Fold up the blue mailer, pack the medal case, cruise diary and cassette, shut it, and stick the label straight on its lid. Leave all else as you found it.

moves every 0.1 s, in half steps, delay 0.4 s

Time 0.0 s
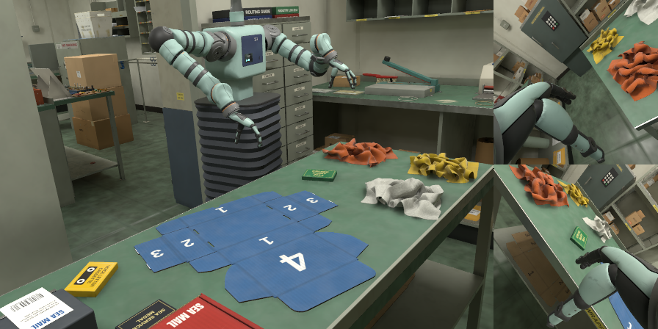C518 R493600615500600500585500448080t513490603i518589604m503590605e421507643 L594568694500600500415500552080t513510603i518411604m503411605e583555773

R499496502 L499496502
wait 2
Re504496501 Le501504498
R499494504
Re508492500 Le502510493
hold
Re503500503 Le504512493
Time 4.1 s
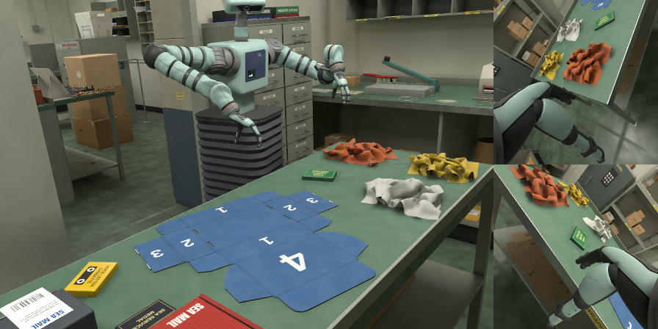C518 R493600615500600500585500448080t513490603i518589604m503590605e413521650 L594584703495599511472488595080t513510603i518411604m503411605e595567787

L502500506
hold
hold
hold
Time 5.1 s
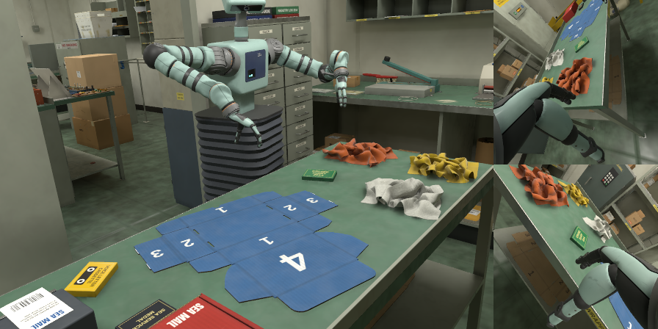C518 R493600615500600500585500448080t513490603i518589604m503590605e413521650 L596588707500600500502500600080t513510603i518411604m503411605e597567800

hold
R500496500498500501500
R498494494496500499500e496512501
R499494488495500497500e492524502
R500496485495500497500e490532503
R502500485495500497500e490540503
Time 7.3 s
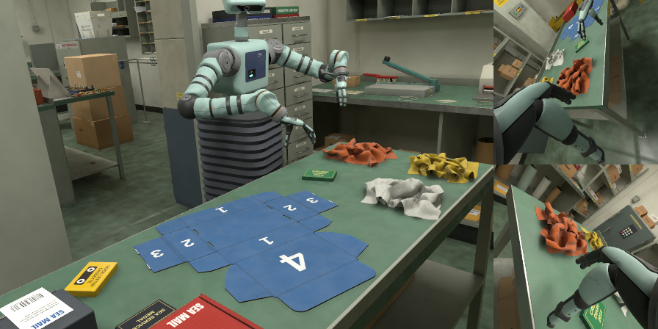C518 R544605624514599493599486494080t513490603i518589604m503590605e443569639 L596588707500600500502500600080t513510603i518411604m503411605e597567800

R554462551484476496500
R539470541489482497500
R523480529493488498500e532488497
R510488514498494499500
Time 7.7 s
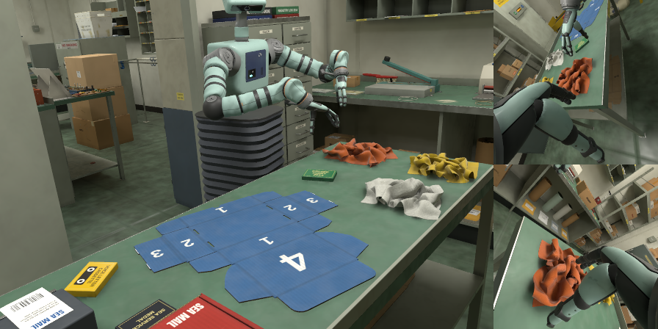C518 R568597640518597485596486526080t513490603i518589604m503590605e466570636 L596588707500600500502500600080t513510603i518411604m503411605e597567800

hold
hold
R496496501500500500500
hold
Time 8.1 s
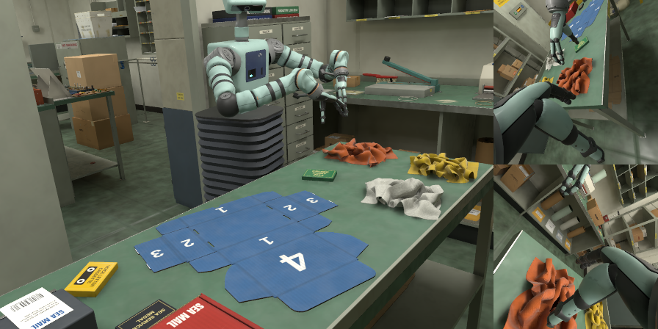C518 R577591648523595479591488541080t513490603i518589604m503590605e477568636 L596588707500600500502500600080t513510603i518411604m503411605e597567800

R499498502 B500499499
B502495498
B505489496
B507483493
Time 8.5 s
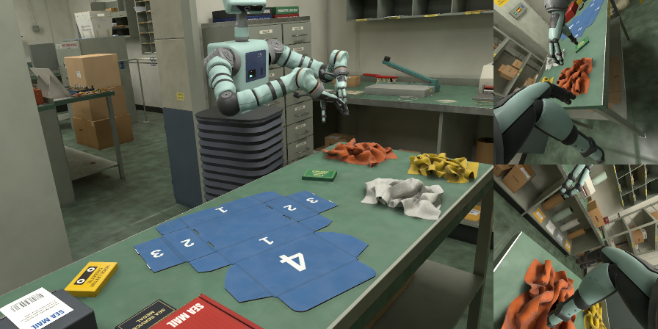C518 R578590649523595479590487542080t513490603i518589604m503590605e477567635 L596588707500600500502500600080t513510603i518411604m503411605e597567800

B510477490
B512471487
B514466485
B516461484
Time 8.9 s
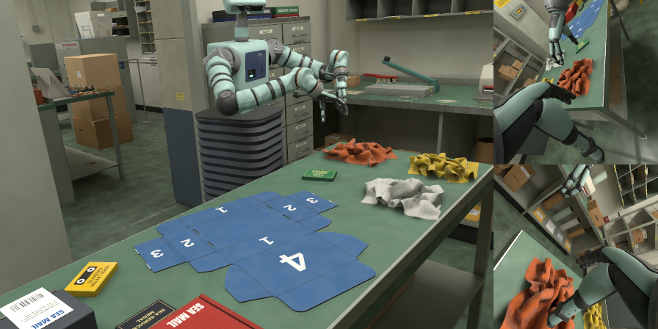C518 R577590647523595479590488541080t513490603i518589604m503590605e476568633 L595588705500600500503500600080t513510603i518411604m503411605e597567797

B518456482
B519452479
B521448477
B523444476
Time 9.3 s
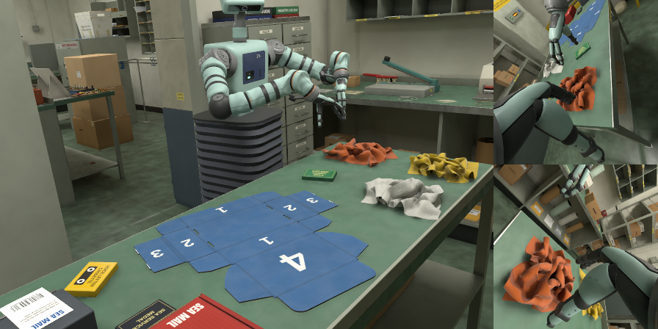C518 R571590632522595478592488538080t513490603i518589604m503590605e469568620 L592588690500600500506500600080t513510603i518411604m503411605e596567779

B524441475
B524439474
B525437473
B526435473
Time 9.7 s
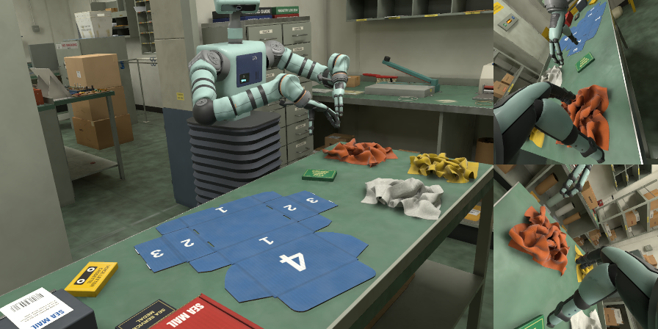C518 R558590602520595477594488532080t513490603i518589604m503590605e457568599 L582588659500600500513500599080t513510603i518411604m503411605e593567750

B526434472
B526434472
B527434472
R499496502 B526435472
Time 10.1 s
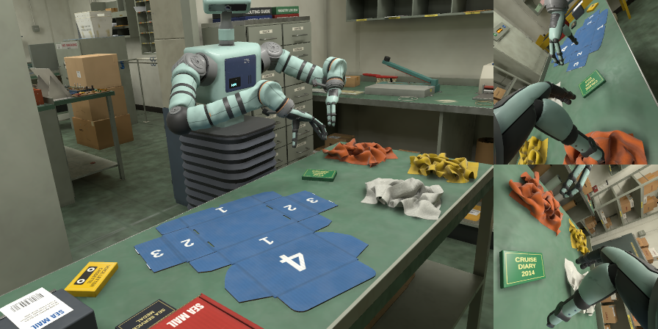C518 R539590568518595475596488524080t513490603i518589604m503590605e438567573 L568588622500600500521500598080t513510603i518411604m503411605e587567712

B525437473
B524439474
B524441475
B523444476
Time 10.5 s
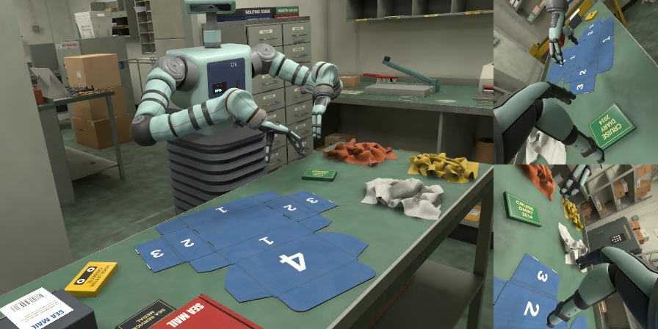C518 R516590533516595474598487516080t513490603i518589604m503590605e416567547 L550588584500600500529500596080t513510603i518411604m503411605e577567673

B521447478
B519451479
B518456481
B516461483
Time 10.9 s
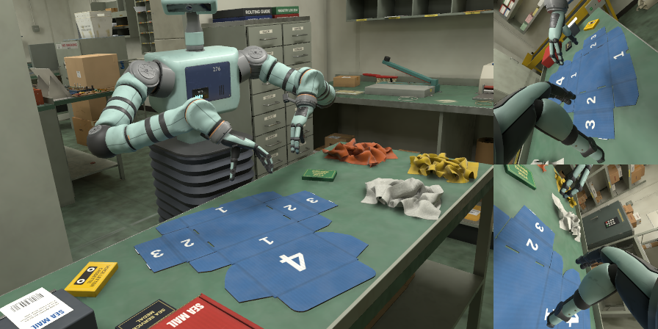C518 R492590502514595473599487507080t513490603i518589604m503590605e394567524 L530588550500600500537500593080t513510603i518411604m503411605e564567637

B514466486
B512472488
B510477490
B507483492
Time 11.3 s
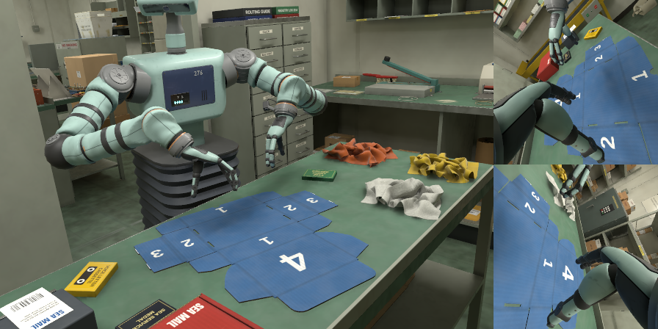C518 R471590478512595472599487501080t513490603i518589604m503590605e374567508 L511588524500600500543499590080t513510603i518411604m503411605e551567608

B505489495
B502494498
hold
hold
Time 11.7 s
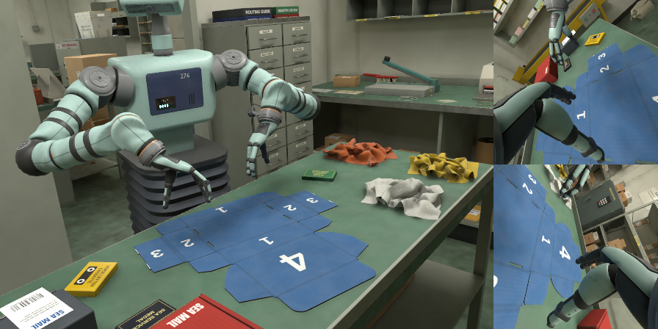C518 R458590465511595471599487497080t513490603i518589604m503590605e362567498 L500588510500600500546500589080t513510603i518411604m503411605e543567592

hold
hold
hold
hold
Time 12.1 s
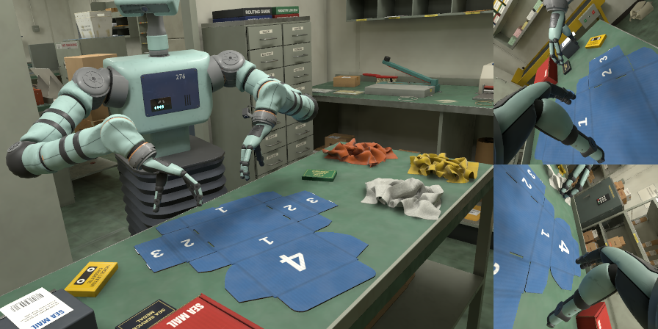C518 R454590462511595471599487496080t513490603i518589604m503590605e359567496 L497588506500600500547500588080t513510603i518411604m503411605e541567588

Ri499500500m500492500
Ri497500500m500471494
Ri496500500m501453476
Ri496500500m502457464
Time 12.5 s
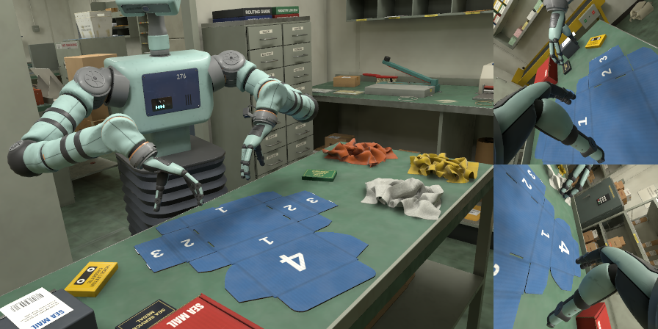C518 R454590462511595471599487496080t513490603i518589604m503590605e359567496 L497588506500600500547500588080t513510603i518411604m503411605e541567588

Rm502475466
hold
hold
Rm500499495
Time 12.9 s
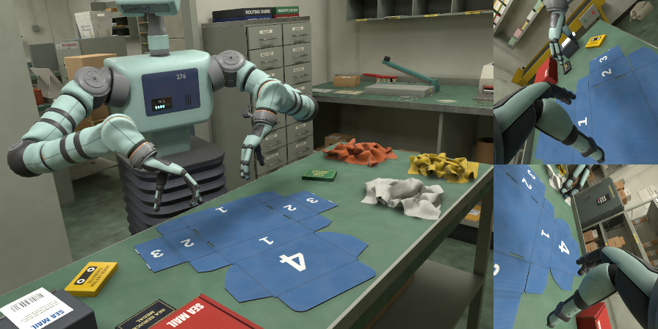C518 R454590463511595471599487496073t513490603i515589604m503562599e359567496 L497588507500600500547500588080t513510603i518411604m503411605e541567588

hold
Li499500500m500508500
Li497500500m500529494
Li496500500m501547476
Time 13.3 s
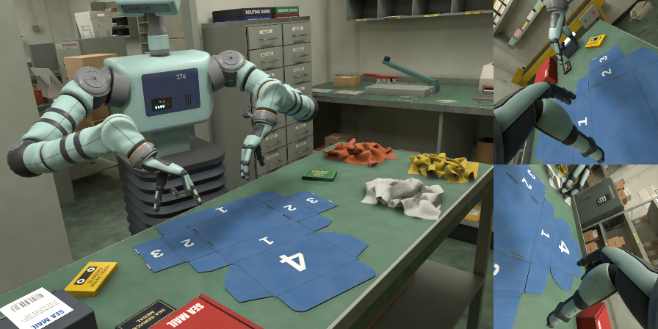C518 R454590462511595471599487496060t513490603i513588604m505537566e359567496 L497588506500600500547500588080t513510603i518411604m503411605e541567588

Li496500500m502543464
Lm502525466
hold
hold
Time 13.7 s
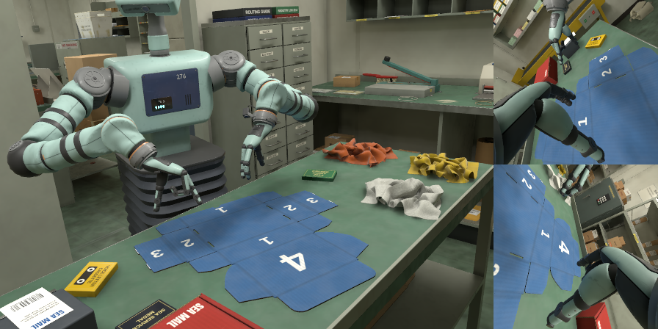C518 R454590462511595471599487496060t513489603i513588604m505536563e359567496 L497588507500600500547500588080t513510603i517411604m503420605e541567588

Lm500501495
R504504499t500503501i500496501 L501510504
R513530488t500508501i500491498 L502546506
R522554477t500511497i500488492 L504580505
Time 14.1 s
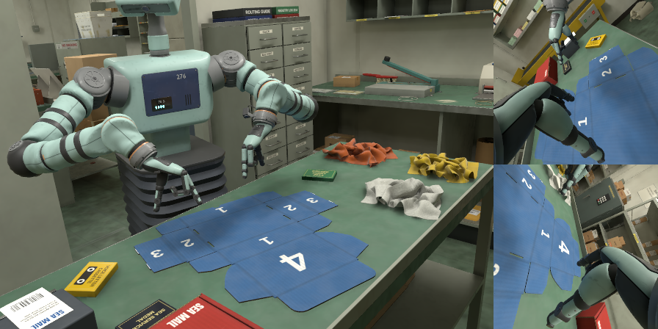C518 R454590462511595471599487496060t513489603i513588604m505536563e359567496 L497588506500600500547500588060t513511603i513412604m505463567e541567588

R525562472t500512493i500490490 L504592505
R525562472t500511487i500491487 L504592505
R523562472t500510488i500492492 L502586506
R521562471t500507493i500497496 L500572506
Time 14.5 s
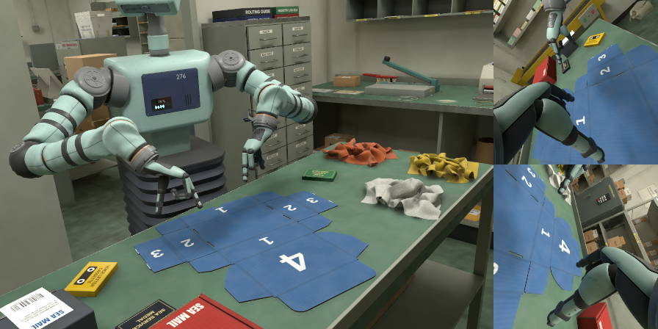C518 R456593461511595471599487496055t513492604i513583606m505536563e361569496 L497593507500600500547500588060t513511603i513412604m505464563e540570590

R521560471t500504497i500497499 L499548504
R519552474t499500500i500499500 L501528502e485520506
R511528486t500505499i501493499m500500499 L501522502
Rt500502499i500499500m500501500 L499518502
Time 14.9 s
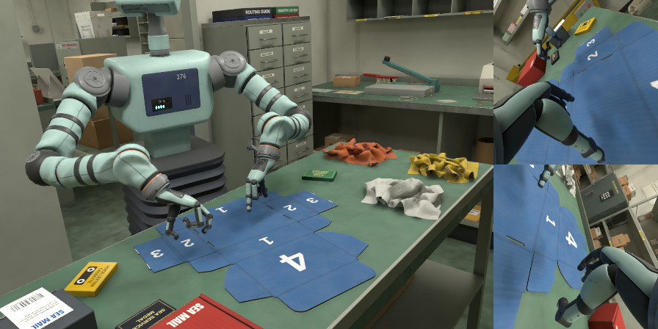C518 R461608454511595472599488496032t513507594i513568592m505536563e369575498 L498613507500600500547500588060t513511603i513412604m505464562e535580595

L499508502
hold
hold
Li501498499
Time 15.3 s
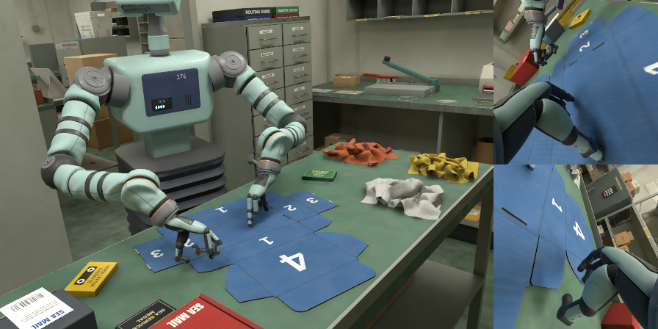C518 R465619449511595472599488496027t513511591i513565591m505536562e376578499 L498623508500600500547500588060t513511603i513412604m505464562e532585597

Rm500499500
hold
R501494502
Lt501498501
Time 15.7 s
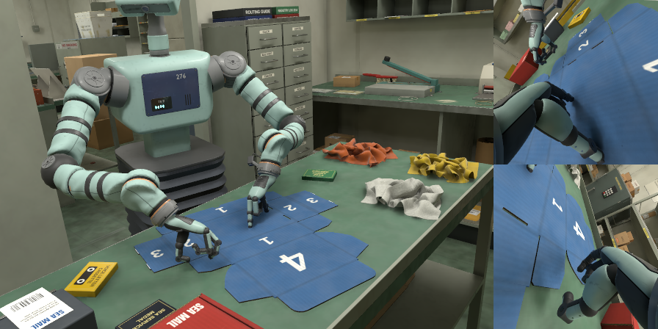C518 R465619449511595471599487496025t513513590i513565591m505537562e376578499 L498623508500600500547500588060t512511603i512412604m505464562e532585597

Li501497499
hold
Li501496499
hold
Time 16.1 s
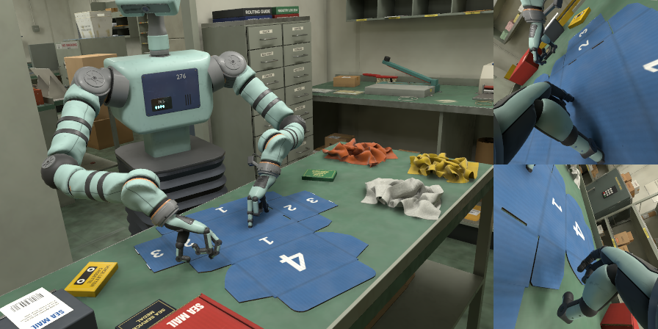C518 R465619449511595471599487496025t513513590i513565592m505536563e376578499 L498623508500600500547500588060t512511603i513412604m505464562e532585597

L499506502t502498501
L499510502
L499512502
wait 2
R502516501499500502500 L501514502i501499500
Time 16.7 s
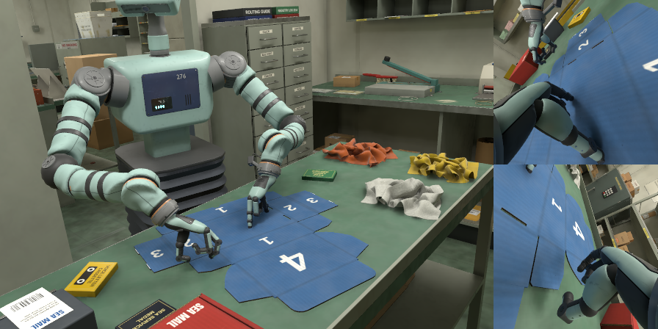C518 R465619449511595471599487496025t513513590i513565592m505536562e376578499 L498623508500600500547500588061t512511603i513410604m505464562e532585597

R506532505
R506530505
R507520504 Lt502497501
R515510508
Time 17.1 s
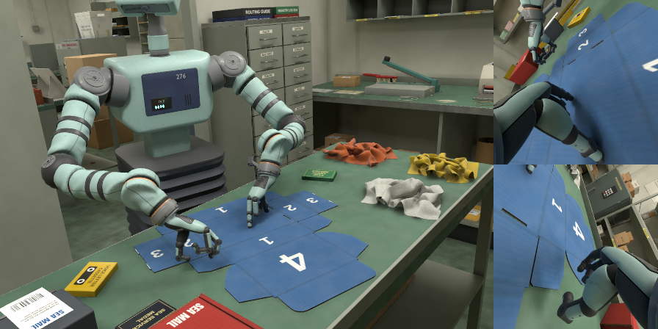C518 R465619449511595471599487496025t513513590i513565592m505536562e376578499 L498623508500600500547500588061t512511603i513410603m505464562e532585597

R520502513 Li501500500
R515500510t502501500
Rt503502500 Lt502496501
R507496504509500487500t505503500 Lt503495502
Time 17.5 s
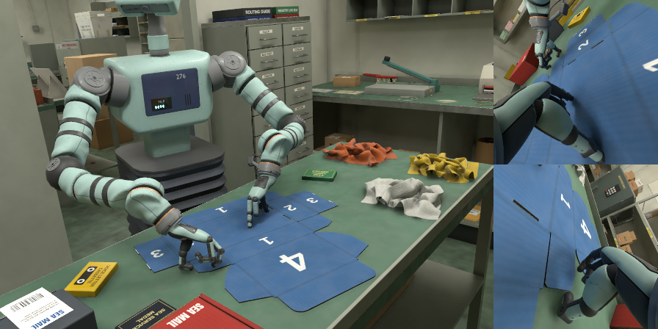C518 R466625450510595471599489496025t513513590i513565592m505536562e378581501 L498623508500600500547500588062t513511603i513410604m505464562e532585597

R505492503516500475500t506503499
R502488501518500470500 Lt503494502
R502486501520500467500t507504499 Lt502493502
R503480503520500467500t508504498
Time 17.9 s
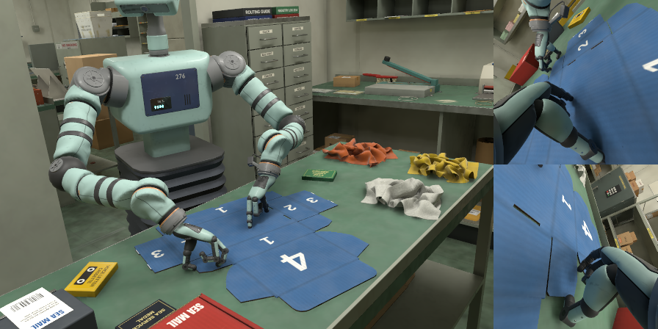C518 R468625451510595470599489496027t510511591i513565592m505536562e380581501 L498623508500600499547500588062t512512602i512410603m505464562e532585597

R506472505518502470500t508504498 Lt502492503i502501501
R511464509511502480500t508504498 Lt502491503
R518458513504500493500t508503498 Lt502490503i503502501
R526456517499498498500t504501500
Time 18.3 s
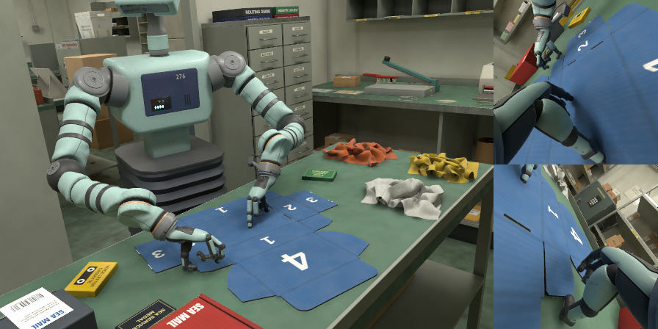C518 R468624451530594483595469494026t510512591i513565592m505536562e377583503 L498623507500600499547501588063t513513602i512410603m505464562e532585597

R530454518499496498500t497499501 Lt502489503
R533460522499494496500t496498501 Lt501489503i502504501
R539468526495492497500t496498501
R544480531490486507500 Lt500488503
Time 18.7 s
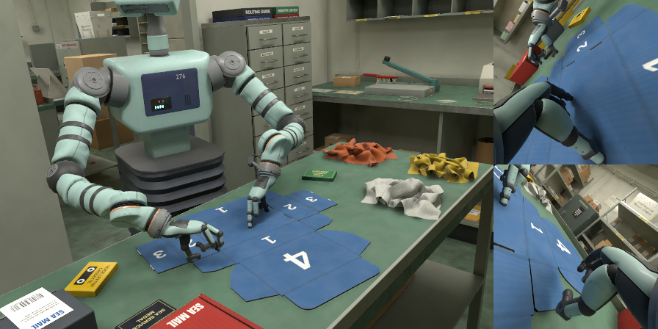C518 R471617452543590491590457491023t517515589i513565592m505536562e376584503 L498623508500600500547500588064t513513602i512409603m505464562e532585597

R545494533486480517500 Li502505502
R537504527489478518500 L499514502i502506502
R527508521492480515500 Lt500487504i502508503
R525510520492482515500 Lt499487503i501510503
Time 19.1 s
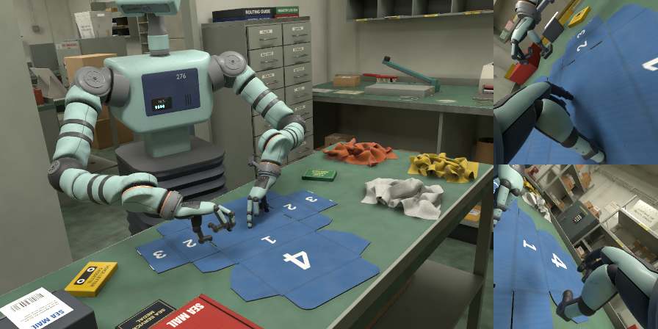C518 R478608457545589491589455496024t514514590i513565592m505536562e379582502 L499623508500600500547500588064t514513602i513409603m505464562e532585597

R524512518492484515500 Li501512504
R522514519495482512500 Lt499486504i502514504
R520516517497482511500 Li502515504
R520518517497482511500 Lt499486503i502516504
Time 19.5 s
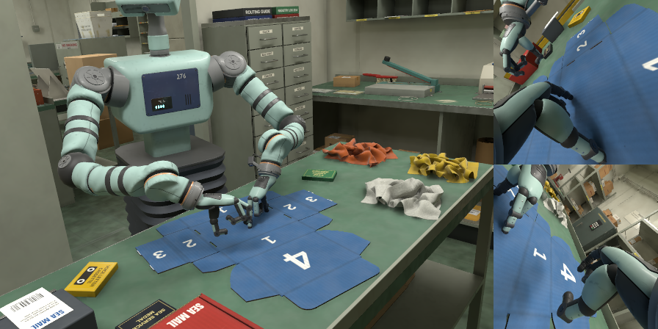C518 R486609464535593489593466513025t513513591i513565592m505536562e387578499 L498623508500600500547500588064t514513603i513408602m505464562e532585596

R519520515497482511500 Lt499487503i502516504
R521526517496478509500 Lt499486503i502516504
R522532519498476507500
R515532514501484502500 Lt499487503
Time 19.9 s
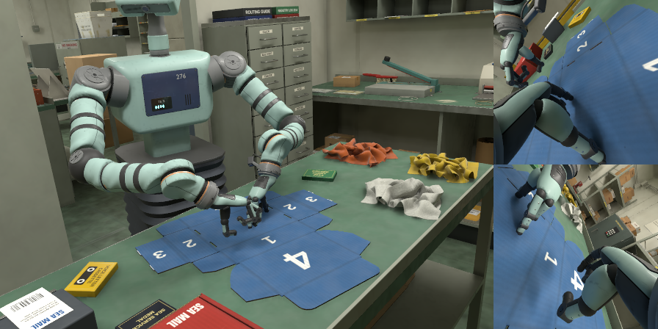C518 R490612467528595489593475526025t513513591i513565592m505536562e395576499 L498623508500600500547500588063t513513603i513410603m505464562e532585597

R506520507502494499500 Lt499488503
R488486493497502505500 Lt499489502
R470454482495506512500 Lt498490502
R451452483498510515500 Lt498491502
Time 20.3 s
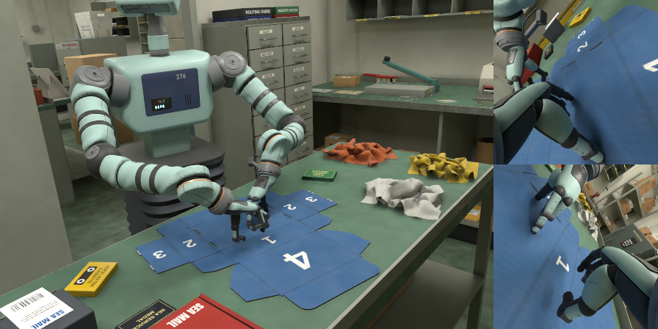C518 R495619471522597491589484543025t513513591i513565592m505536562e405574501 L498623507500600499547501588062t513513602i513411603m505464562e532585597

R439464491501514516500 Lt498492501
R424478510504514515500
R419488530506514513500
R447496526504510507500 Lt498493501
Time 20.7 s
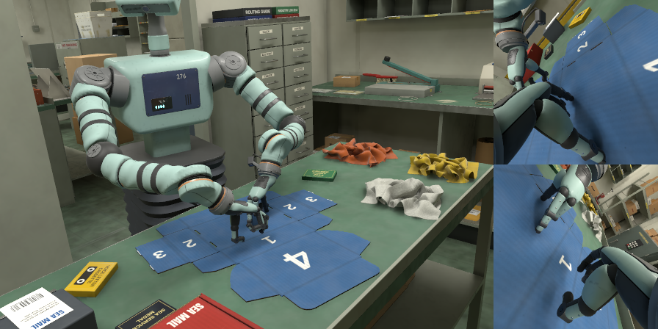C518 R493617470518598490589488544025t513513591i513565592m505536562e403572499 L498623508500600499547501588062t513512603i513411604m505464562e532585597

R482498509 Lt498494501
hold
hold
hold
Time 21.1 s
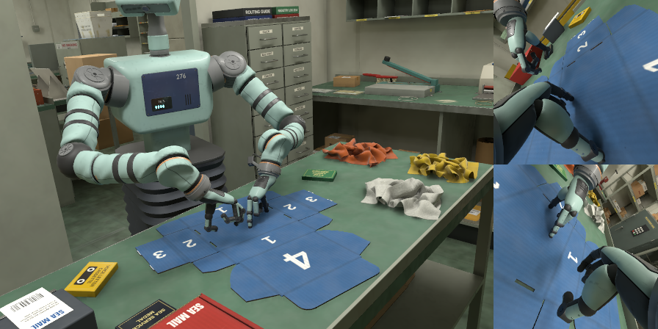C518 R477612472506599490594497534025t513513591i513565592m505536562e387571495 L498623508500600500547500588061t513511602i513411604m505464562e532585597

hold
R500500500
Lt499494501
hold
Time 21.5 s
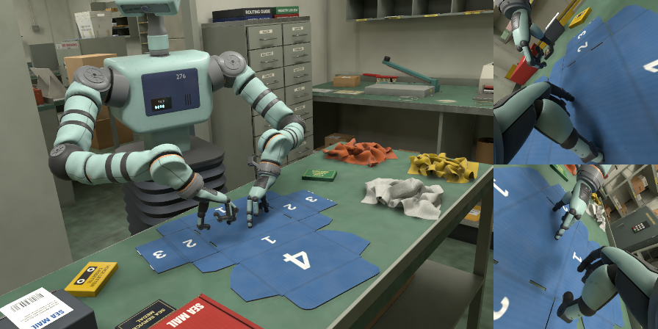C518 R475612473505599490595498532025t513513591i513565592m505536562e384571495 L498623507500600499547501588061t512512602i513412604m505464562e532585597

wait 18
R500480471501496489500 Lt500494501
R497462440500494479500
R494460431498496478500
R491466434496502480500
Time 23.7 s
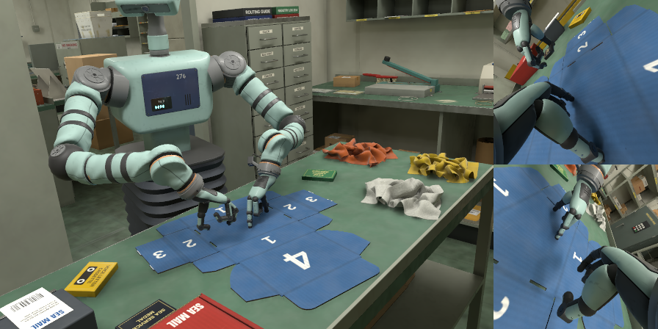C518 R474612473505599491595498532025t513513591i513565592m505536562e384571495 L498623507500600499547501588061t512511602i513412604m505464562e532585597

R487488448492514488500
R484510461489526497500
R484520473488532503500
R484526482489532505500
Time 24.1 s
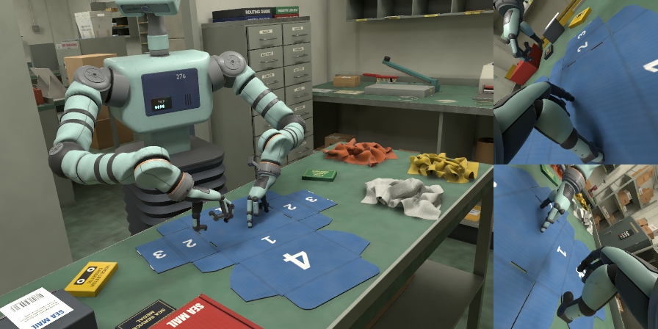C518 R474606463518598491593487535025t513513591i513565592m505536562e385570494 L498623507500600499547501588060t513511602i513412604m505464562e532585597

R485536484489530505500
R485548486491528505500
R491562490492520502500
R496568495494510502500
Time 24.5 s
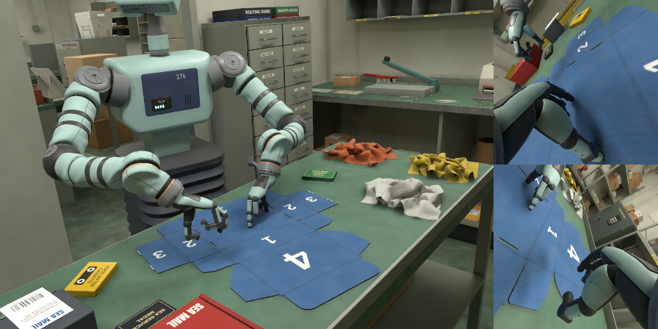C518 R471607452518596480597485518025t513513591i513565592m505536562e381571494 L498623507500600499547501588060t513511602i513412604m505464562e532585597

R500552500
R506528505500502500500
R510512507 Li501514503
R513502509
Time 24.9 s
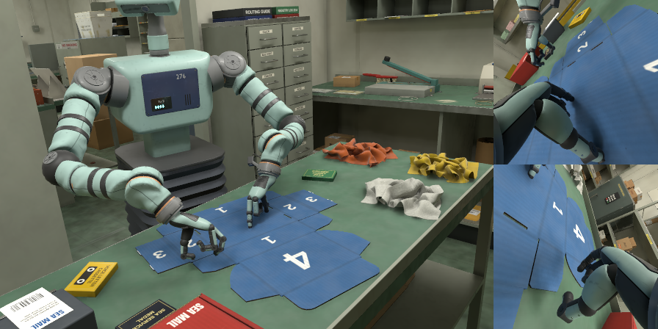C518 R468620449511595471599488501025t513513591i513565592m505536562e378576497 L498623507500600499547501588060t513511602i513412604m505464562e532585597

R513500509
R515502508
R512502507t502501500
R510500505501500498500t504502500
